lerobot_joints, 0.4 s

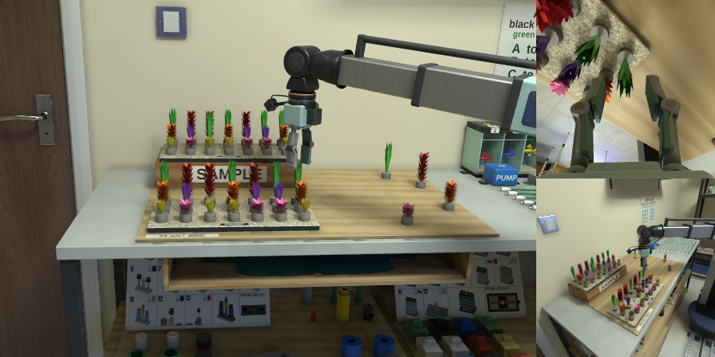R joints 40 95 150 150 0 -95 4, 627 -491 133, 0 0 -100, -70 -71 0, 44. Torso joints 658. Base. Camera 836 690 445, -11 -95 -29, -99 11 3
{"j1.pos": 40.4, "j2.pos": 95.4, "j3.pos": 150.3, "j4.pos": 150.3, "j5.pos": 0.0, "j6.pos": -95.2, "j7.pos": 4.3, "grip.pos": 46, "t1.pos": 658.3, "forward.pos": 0.0, "left.pos": 0.0, "turn_left.pos": 0.0}

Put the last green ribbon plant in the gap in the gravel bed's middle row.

{"j1.pos": 44.6, "j2.pos": 100.1, "j3.pos": 150.8, "j4.pos": 150.9, "j5.pos": 0.0, "j6.pos": -99.9, "j7.pos": 0.2, "grip.pos": 51, "t1.pos": 658.2, "forward.pos": -0.2, "left.pos": 0.0, "turn_left.pos": 0.0}
